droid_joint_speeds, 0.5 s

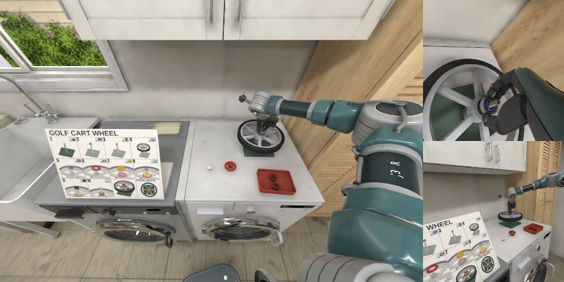R joints 102 58 -117 87 -122 79 -78, 598 -425 982, 1 -3 -100, 40 -91 3, 29, tips 15 24 124, 24 68 125, 6 68 125, -10 43 56, -22 42 51. Torso joints 729. Base. Camera 132 -26 1453, 68 -19 -71, -27 -96 0

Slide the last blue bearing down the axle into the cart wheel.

[-0.05, -0.01, -0.01, -0.01, -0.02, -0.04, 0.03, 0.86, -0.001, 0.008, -0.001, -0.001, -0.003, -0.001, 0.000, 0.000, 0.000, 0.000, 0.000, 0.000, 0.000, 0.000, 0.000, 0.000, 0.000, 0.000, 0.000]
